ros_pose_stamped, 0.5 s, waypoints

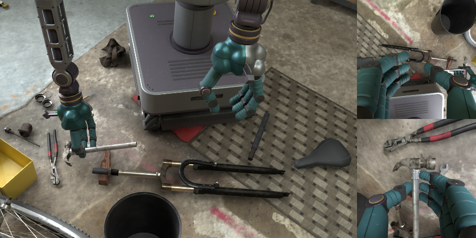R 388 -528 76, 26 5 -96, -95 17 -25, 16, tips 0 -26 231, 37 18 234, 0 18 234, -37 18 234. L 627 -54 526, 16 -8 -98, -8 -100 6, 42, tips 0 37 232, 37 -33 234, 0 -33 234, -37 -33 234. Camera 1372 -421 1402, -62 18 -76, 20 98 7
right_pose: {position: {x: 0.3885, y: -0.5278, z: 0.0763}, orientation: {x: -0.641, y: 0.756, z: -0.066, w: 0.119}}
right_gripper: {position: 0.0164}
right_thumb: {thumb_x: 0.0000, thumb_y: -0.0263, thumb_z: 0.2307}
right_index: {index_x: 0.0368, index_y: 0.0184, index_z: 0.2344}
right_middle: {middle_x: 0.0000, middle_y: 0.0184, middle_z: 0.2344}
right_ring: {ring_x: -0.0368, ring_y: 0.0183, ring_z: 0.2341}
left_pose: {position: {x: 0.6267, y: -0.0539, z: 0.5257}, orientation: {x: 0.995, y: -0.035, z: 0.083, w: 0.035}}
left_gripper: {position: 0.0416}
left_thumb: {thumb_x: 0.0000, thumb_y: 0.0367, thumb_z: 0.2317}
left_index: {index_x: 0.0368, index_y: -0.0332, index_z: 0.2341}
left_middle: {middle_x: 0.0000, middle_y: -0.0332, middle_z: 0.2341}
left_ring: {ring_x: -0.0368, ring_y: -0.0332, ring_z: 0.2341}

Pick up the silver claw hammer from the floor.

right_pose: {position: {x: 0.3932, y: -0.5189, z: 0.1007}, orientation: {x: -0.641, y: 0.755, z: -0.066, w: 0.120}}
right_gripper: {position: 0.0017}
right_thumb: {thumb_x: 0.0000, thumb_y: -0.0111, thumb_z: 0.2251}
right_index: {index_x: 0.0369, index_y: 0.0082, index_z: 0.2306}
right_middle: {middle_x: 0.0000, middle_y: 0.0084, middle_z: 0.2304}
right_ring: {ring_x: -0.0369, ring_y: 0.0091, ring_z: 0.2309}
left_pose: {position: {x: 0.6209, y: -0.0547, z: 0.5308}, orientation: {x: 0.992, y: -0.045, z: 0.106, w: 0.044}}
left_thumb: {thumb_x: 0.0000, thumb_y: 0.0364, thumb_z: 0.2314}
left_index: {index_x: 0.0369, index_y: -0.0336, index_z: 0.2343}
left_middle: {middle_x: 0.0000, middle_y: -0.0336, middle_z: 0.2343}
left_ring: {ring_x: -0.0369, ring_y: -0.0336, ring_z: 0.2343}
